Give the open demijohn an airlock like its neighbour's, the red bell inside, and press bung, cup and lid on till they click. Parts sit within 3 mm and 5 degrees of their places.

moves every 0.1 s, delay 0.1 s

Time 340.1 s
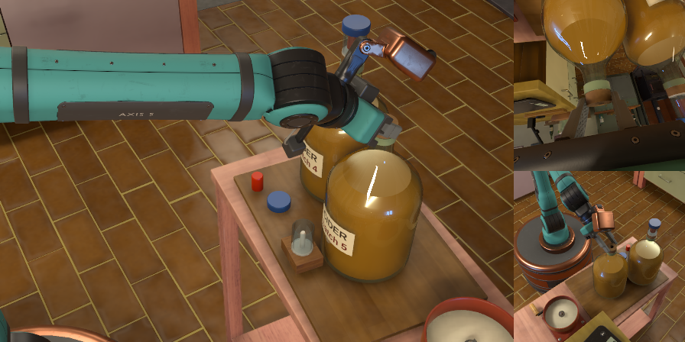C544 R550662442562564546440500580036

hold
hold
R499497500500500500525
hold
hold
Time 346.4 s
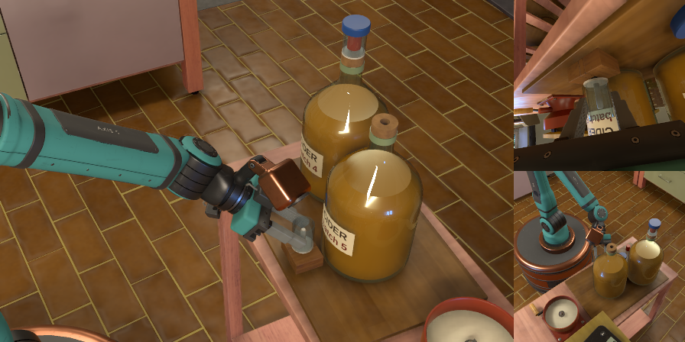C544 R521717438581557488514500599038

R488437498500500501500
R487430498
R493427499
R502425500501500501500
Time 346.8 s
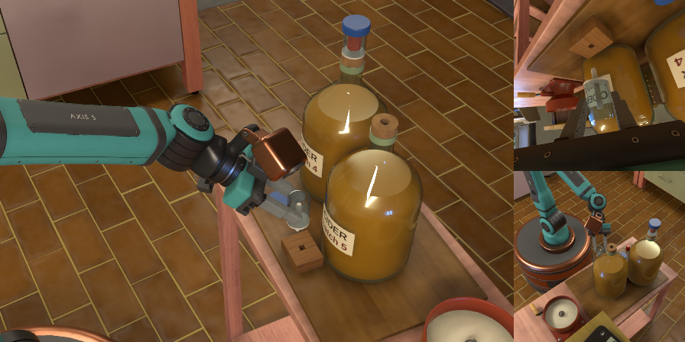C544 R518697438580558488514500599038

R513425501
R521426501501500501500
R526427502
R527428502
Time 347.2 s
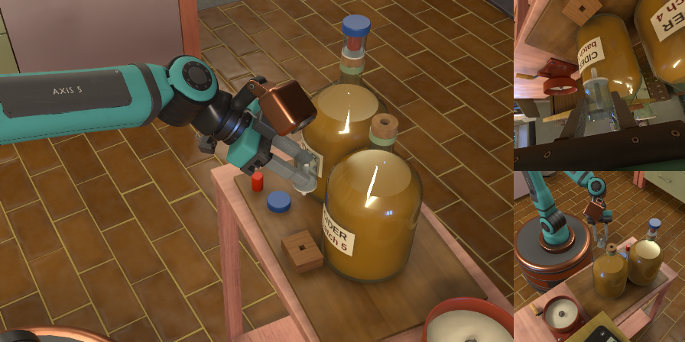C544 R523678438580560489514500599038

R527427503
R526427502
R527429503
R529435503
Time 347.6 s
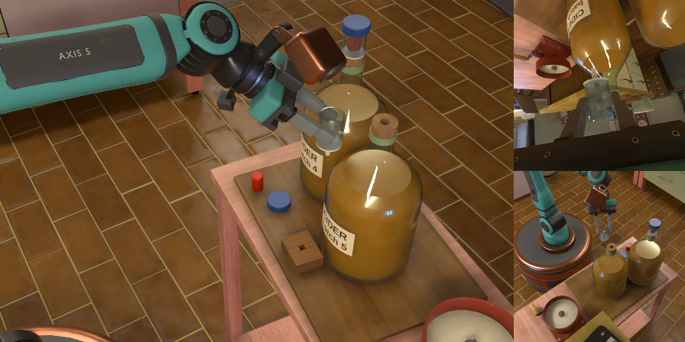C544 R533654440579560489514500599038

R535448504499500499500
R540463504499500498500
R541480504499500497500
R538493503500500497500
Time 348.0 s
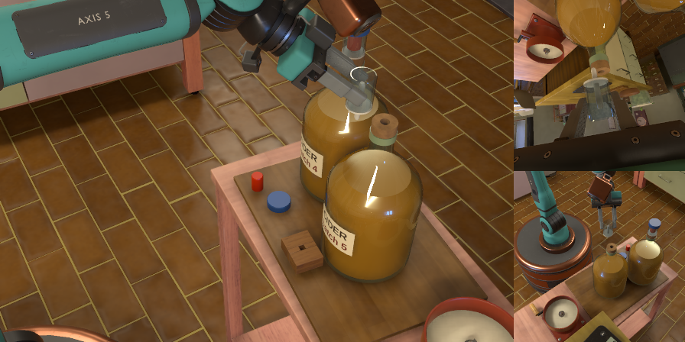C544 R543644441580559488514500599038

R527500501
R515502500
hold
hold
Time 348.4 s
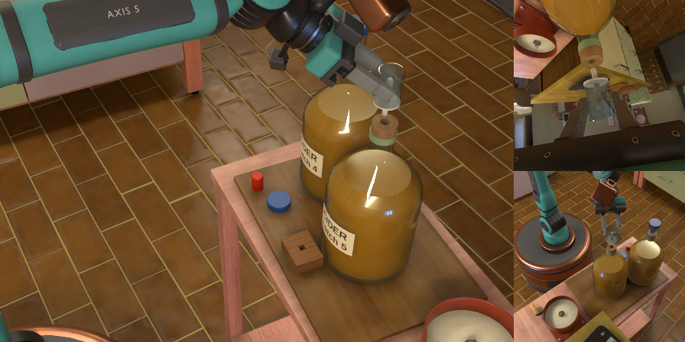C544 R550644441581558488514500599038

R500499500
hold
hold
R499503500
R499508499
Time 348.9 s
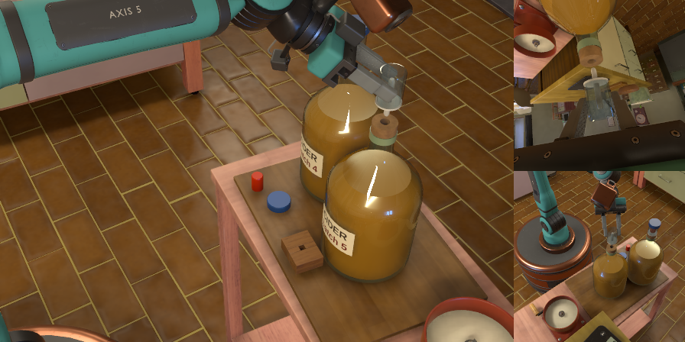C544 R550644442581557488514500599038

R499512499
R499513499
R499514500
R499514500
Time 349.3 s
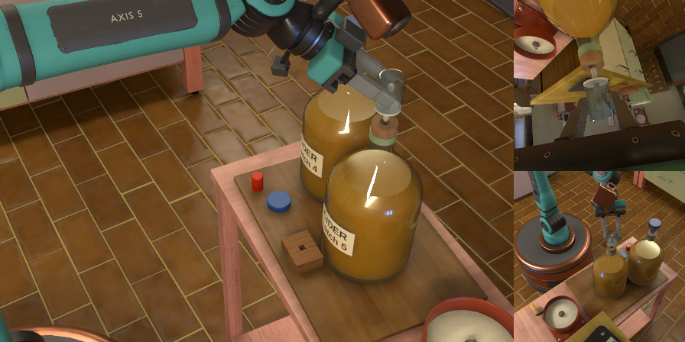C544 R550648441581557488514500599038

R499514500
R499514499
R500514499500500501500
R501514500
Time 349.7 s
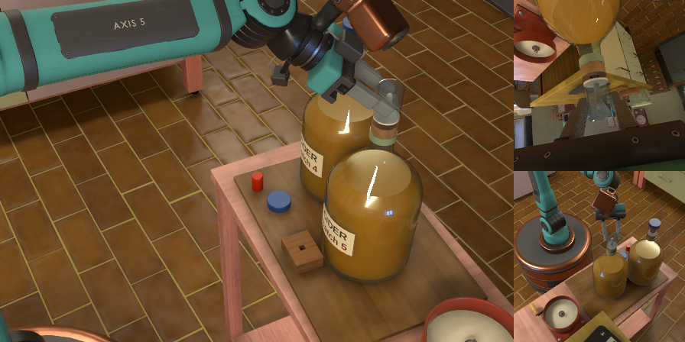C544 R550653441581558488514500599038

R502513500500500502500
R503515500
hold
hold
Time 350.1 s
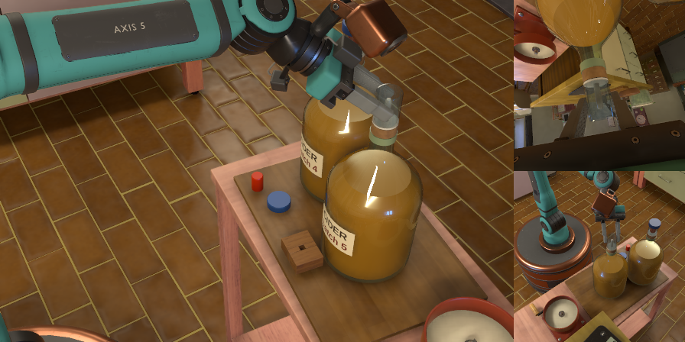C544 R550653441581557488514500599038

hold
R502508500500500502500
R501503500500500501500
R500500500
R499498499
R499498499500500500500
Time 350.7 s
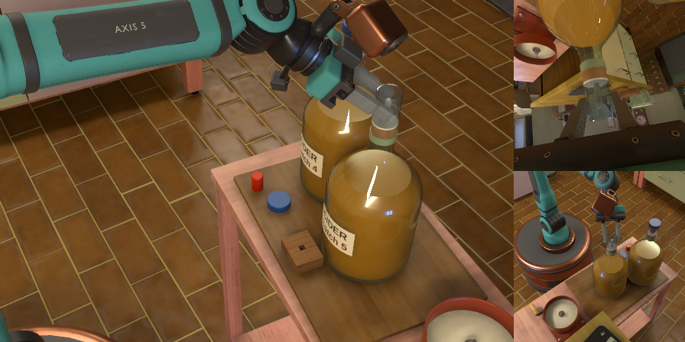C544 R550653442581557488514500599038

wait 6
R499497499
hold
hold
R499497499500500500524
hold
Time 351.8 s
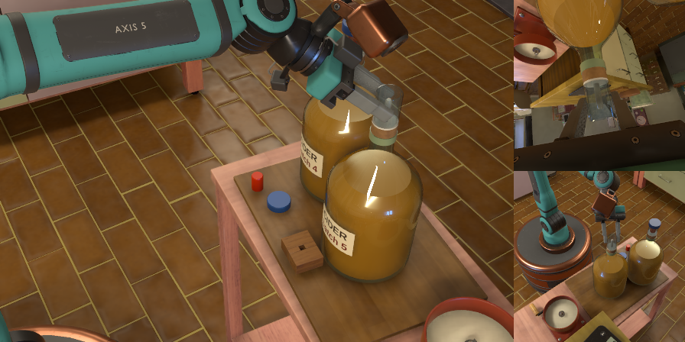C544 R550653441581557488514500599059

hold
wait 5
R499500500
hold
hold
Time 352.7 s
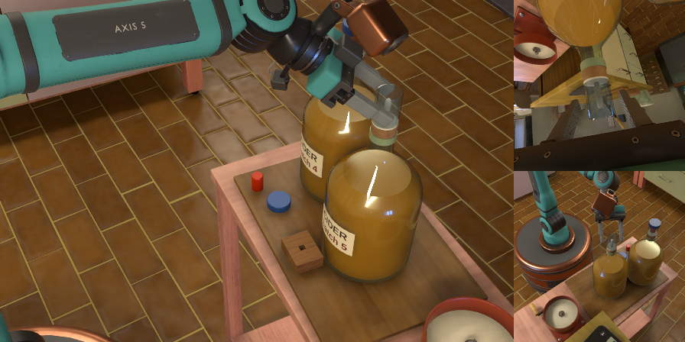C544 R550653441581558488514500599062

hold
hold
R491489500
R482479502
R475470503
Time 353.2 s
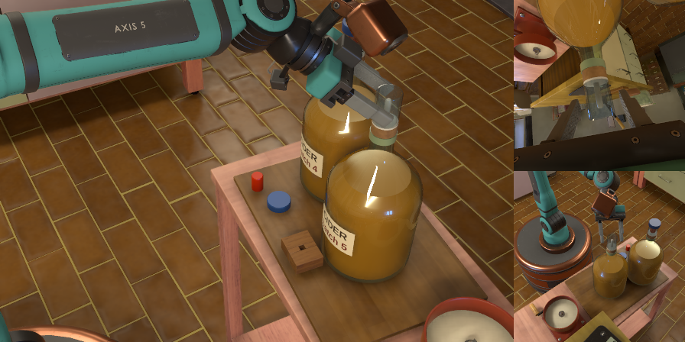C544 R547650442581557488514500599062

R471470504
R472484508500502502500
R473501512501504505500
R473523518502508509500
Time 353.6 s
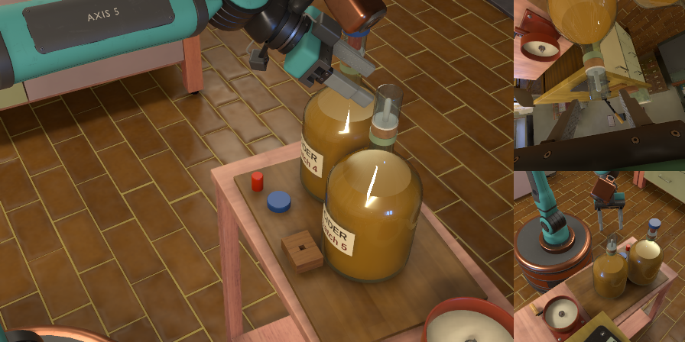C544 R539646444579559487516500599062

R471541523503511512484
R468554528503513514500
R466561530504514515500
R465564532505515516500
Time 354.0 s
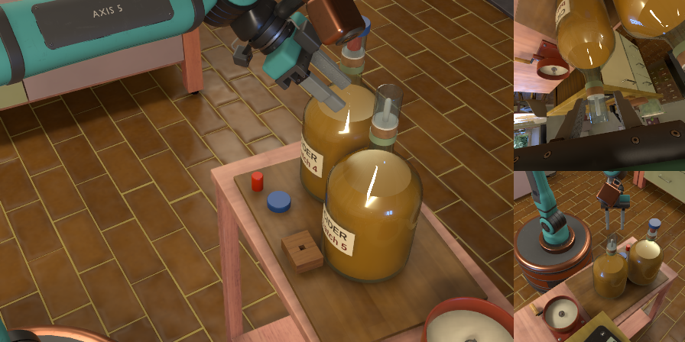C544 R530661452568570480529500596046

R464566533506515517500
R463567533507515517500
R463567533507515517500
R463567533508516517500
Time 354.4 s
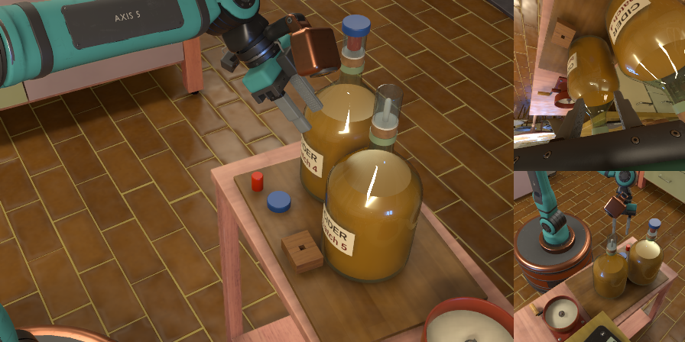C544 R521679461554580475542499591046

R464567534509516517500
R464567534509516516500
R465567534510515516500
R466565534511515515500
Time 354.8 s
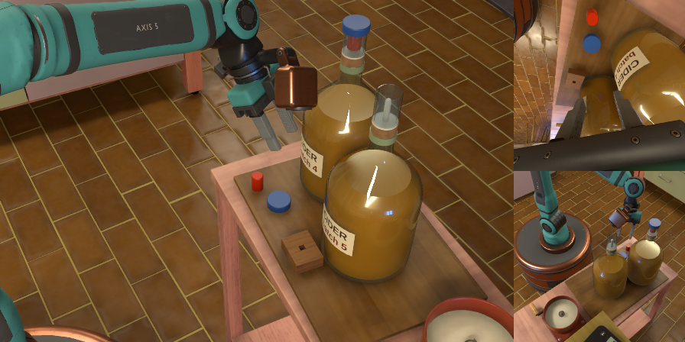C544 R509702473534591476558500582046

R468563531511514514500
R474555525509512511500
R481545518507509508500
R489531510
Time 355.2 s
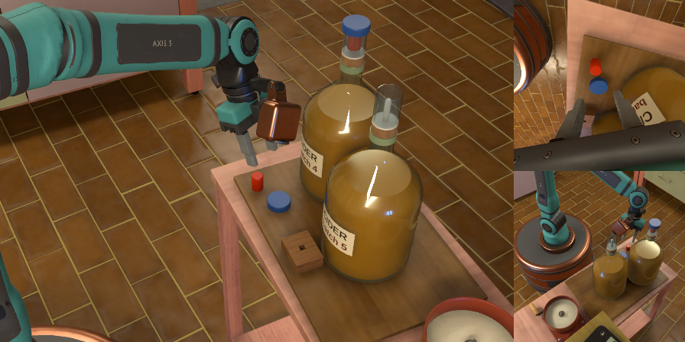C544 R502719480521596481567500574046

R494518505503503503500
hold
hold
hold
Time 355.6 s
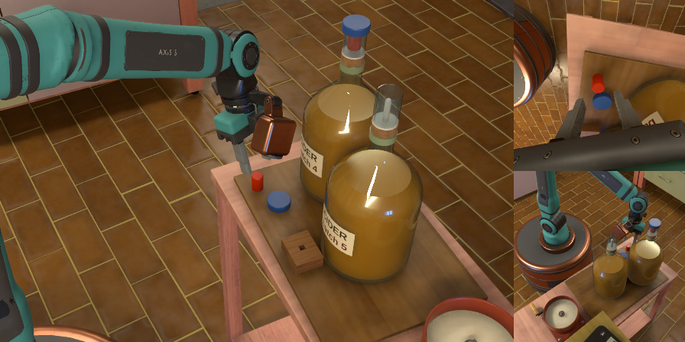C544 R501722481519597482569500573046

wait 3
R500499499
hold
hold
R501506498
R502513498
R502518497
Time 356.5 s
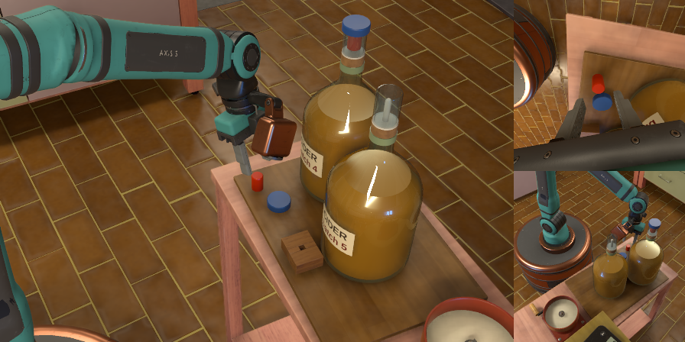C544 R501724481519597482569500573046

R502518497
R501514498
R501510498
hold
